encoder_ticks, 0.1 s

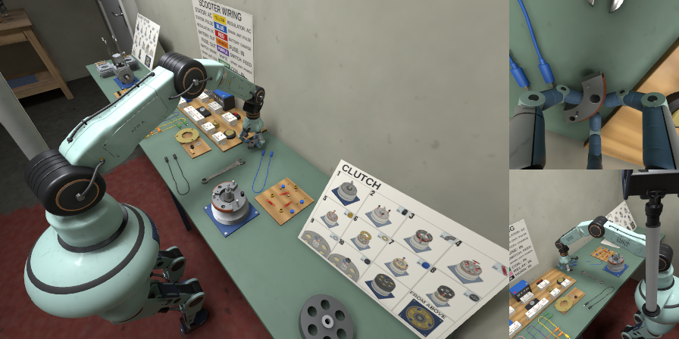R joints -13 60 62 -1 52 -78, 617 147 15, 0 1 -100, -2 100 1, 30, tips 0 -25 133, 17 12 132, -18 12 131. Torso joints 289. Base. Camera 109 -535 736, 41 55 -73, 79 -61 -2
1904,2727,2751,2033,2634,1164,30,0,-25,133,17,12,132,-18,12,131,289,0,0,2048

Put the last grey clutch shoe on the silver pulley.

1890,2658,2903,2028,2553,1182,15,0,-17,129,13,6,128,-14,7,129,289,0,0,2048
